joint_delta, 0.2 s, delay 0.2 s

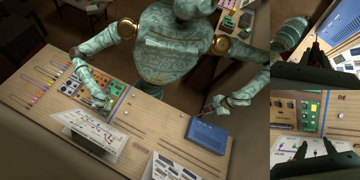R joints 39 59 -53 111 95 -105 77, 391 -318 131, 0 0 -100, 1 100 0, 54. L joints 54 90 -66 133 112 -76 -21, 306 319 232, 4 -30 -95, 99 13 0, 33. Torso joints 396. Base. Camera 660 -163 1034, -45 2 -89, -14 98 10

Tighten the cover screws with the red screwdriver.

R501499499499500498501500 L491497494494486513492490 B500500500
